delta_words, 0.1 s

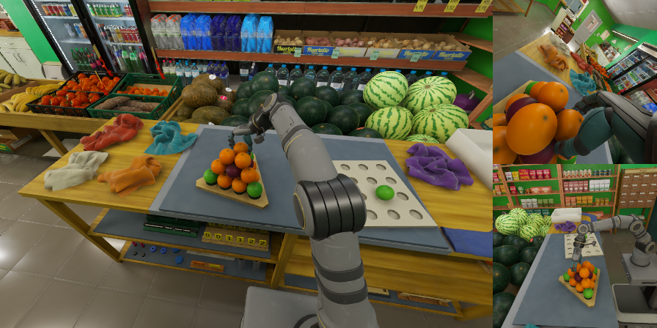R -20 427 529, -4 100 3, -85 -5 52, 53, tips 13 5 104, 18 71 105, 3 70 105. Base. Camera 577, 0 69 73, 100 0 0

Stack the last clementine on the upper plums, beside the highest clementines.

R up 5 open 9t500495500i500507500m500507500 B500500500
